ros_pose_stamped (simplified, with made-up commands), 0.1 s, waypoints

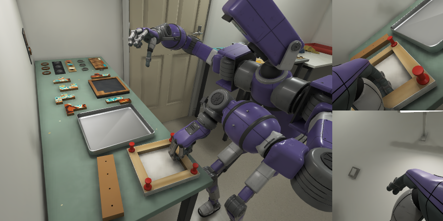R 498 -271 282, 56 54 -63, 61 24 75, 96, tips 15 -12 123, 24 104 125, 6 106 125, -10 40 66. L 470 1 18, 0 0 -100, -99 10 0, 23, tips 15 -26 124, 23 -64 126, 7 -64 125, -10 -41 61. Base. Camera 794 345 481, -49 -69 -53, -85 52 10
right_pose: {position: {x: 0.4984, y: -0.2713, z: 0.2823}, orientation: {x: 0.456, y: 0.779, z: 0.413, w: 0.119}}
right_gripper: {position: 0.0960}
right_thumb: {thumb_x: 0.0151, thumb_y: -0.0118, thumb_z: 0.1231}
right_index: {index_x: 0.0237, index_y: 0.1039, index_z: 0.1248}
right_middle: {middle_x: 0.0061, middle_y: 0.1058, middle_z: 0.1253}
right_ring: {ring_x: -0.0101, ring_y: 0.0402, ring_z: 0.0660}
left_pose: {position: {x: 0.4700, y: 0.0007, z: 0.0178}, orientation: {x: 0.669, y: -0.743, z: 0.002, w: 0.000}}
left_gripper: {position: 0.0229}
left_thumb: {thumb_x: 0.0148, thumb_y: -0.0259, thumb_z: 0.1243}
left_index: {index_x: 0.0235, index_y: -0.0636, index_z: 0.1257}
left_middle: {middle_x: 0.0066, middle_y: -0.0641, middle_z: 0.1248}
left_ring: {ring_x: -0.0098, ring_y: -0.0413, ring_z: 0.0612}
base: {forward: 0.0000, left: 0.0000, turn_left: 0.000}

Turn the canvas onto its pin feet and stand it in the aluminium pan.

right_pose: {position: {x: 0.5016, y: -0.2689, z: 0.2824}, orientation: {x: 0.456, y: 0.779, z: 0.413, w: 0.119}}
right_gripper: {position: 0.0777}
right_thumb: {thumb_x: 0.0151, thumb_y: 0.0015, thumb_z: 0.1241}
right_index: {index_x: 0.0237, index_y: 0.0897, index_z: 0.1254}
right_middle: {middle_x: 0.0061, middle_y: 0.0933, middle_z: 0.1253}
right_ring: {ring_x: -0.0100, ring_y: 0.0402, ring_z: 0.0658}
left_pose: {position: {x: 0.4699, y: 0.0007, z: 0.0312}, orientation: {x: 0.669, y: -0.743, z: 0.001, w: 0.000}}
left_gripper: {position: 0.0059}
left_thumb: {thumb_x: 0.0188, thumb_y: -0.0604, thumb_z: 0.1102}
left_index: {index_x: 0.0215, index_y: -0.0457, index_z: 0.1186}
left_middle: {middle_x: 0.0055, middle_y: -0.0482, middle_z: 0.1177}
left_ring: {ring_x: -0.0098, ring_y: -0.0418, ring_z: 0.0587}
base: {forward: -0.0001, left: 0.0000, turn_left: 0.000}
